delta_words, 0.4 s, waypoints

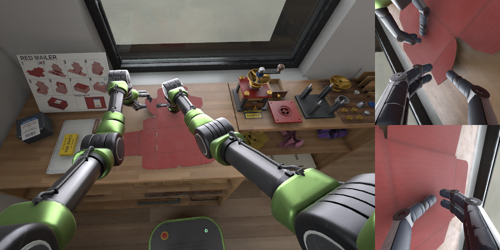R -85 796 652, -15 76 63, -18 -65 74, 7, tips 0 -11 145, 12 13 146, -12 13 146. L -218 757 633, 48 77 42, -59 63 -50, 27, tips 0 26 147, 12 -18 147, -12 -18 147. Base. Camera 819, 0 84 54, 100 0 0

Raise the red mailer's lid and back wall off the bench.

R right 1 up 4 near 2 tipnear 1 open 36t500464505i500501500m500501500 L left 13 down 5 near 8 tipaway 1 cw 1 tipright 3 close 18t500482496i500500500m500500500 B500500500
